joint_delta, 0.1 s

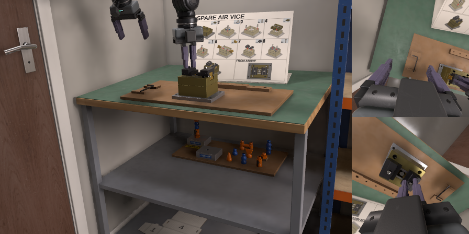R joints 43 5 -102 81 -64 -44 -63, 242 30 126, 1 -1 -100, -69 72 -1, 16. L joints -44 9 -1 127 -1 -61 15, 257 270 222, 37 4 -93, 11 -99 0, 94. Torso joints 713. Base. Camera -798 -549 341, 80 50 -32, 51 -86 -6

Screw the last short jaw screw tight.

R553479427507524557285500 L500500501500499500500500 B500500500
